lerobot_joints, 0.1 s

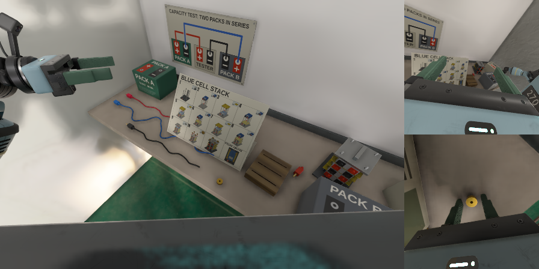R joints 119 127 -133 82 80 -62 -134, 41 -722 16, 0 0 -100, -99 -10 0, 42. L joints 44 47 -10 113 -66 58 -23, 456 192 454, 32 -94 -7, -92 -33 23, 110. Torso joints 513. Base. Camera 97 -3 634, 66 -2 -76, -4 -100 0
{"right_j1.pos": 119.4, "right_j2.pos": 127.0, "right_j3.pos": -133.3, "right_j4.pos": 81.8, "right_j5.pos": 80.4, "right_j6.pos": -62.1, "right_j7.pos": -134.1, "right_grip.pos": 38, "left_j1.pos": 43.6, "left_j2.pos": 46.5, "left_j3.pos": -9.9, "left_j4.pos": 112.9, "left_j5.pos": -66.3, "left_j6.pos": 57.6, "left_j7.pos": -22.7, "left_grip.pos": 100, "t1.pos": 512.5, "forward.pos": 0.0, "left.pos": 0.0, "turn_left.pos": 0.0}

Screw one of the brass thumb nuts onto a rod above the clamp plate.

{"right_j1.pos": 119.3, "right_j2.pos": 126.8, "right_j3.pos": -133.7, "right_j4.pos": 81.6, "right_j5.pos": 80.4, "right_j6.pos": -61.7, "right_j7.pos": -134.0, "right_grip.pos": 38, "left_j1.pos": 43.4, "left_j2.pos": 46.4, "left_j3.pos": -10.0, "left_j4.pos": 112.7, "left_j5.pos": -66.3, "left_j6.pos": 57.6, "left_j7.pos": -22.9, "left_grip.pos": 100, "t1.pos": 513.6, "forward.pos": 0.0, "left.pos": 0.0, "turn_left.pos": 0.0}
